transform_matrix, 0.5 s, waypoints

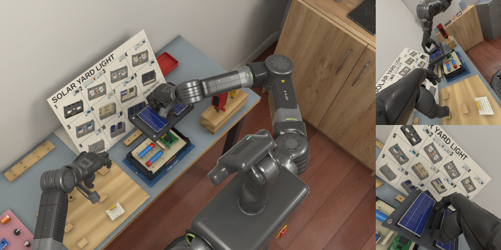R 478 -177 956, -1 0 -100, 100 0 -1, 47, tips 15 14 124, 24 75 125, 6 76 125, -10 42 56, -22 42 51. L 434 149 985, 2 -13 -99, -20 97 -14, 64, tips 15 -7 125, 24 -87 126, 7 -87 125, -10 -40 66, -22 -39 60. Base. Camera -116 462 2347, 30 -41 -86, -73 -68 6
right matrix: -0.002 1.000 -0.009 0.478 1.000 0.002 -0.001 -0.177 -0.001 -0.009 -1.000 0.956; gripper: 0.047; thumb: 0.015 0.014 0.124; index: 0.024 0.075 0.125; middle: 0.006 0.076 0.125; ring: -0.010 0.042 0.056; little: -0.022 0.042 0.051
left matrix: -0.979 -0.202 0.024 0.434 -0.203 0.970 -0.133 0.149 0.004 -0.135 -0.991 0.985; gripper: 0.064; thumb: 0.015 -0.007 0.125; index: 0.024 -0.087 0.126; middle: 0.007 -0.087 0.125; ring: -0.010 -0.040 0.066; little: -0.022 -0.039 0.060
base: 0.000 0.000 0.000

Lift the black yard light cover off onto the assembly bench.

right matrix: -0.052 0.999 -0.001 0.502 0.999 0.052 -0.001 -0.376 -0.001 -0.001 -1.000 0.963; gripper: 0.032; thumb: 0.016 0.031 0.121; index: 0.023 0.065 0.123; middle: 0.006 0.067 0.123; ring: -0.011 0.042 0.056; little: -0.021 0.041 0.052
left matrix: -0.979 -0.202 0.024 0.434 -0.203 0.970 -0.134 0.149 0.003 -0.136 -0.991 0.986; thumb: 0.015 -0.008 0.125; little: -0.021 -0.039 0.059
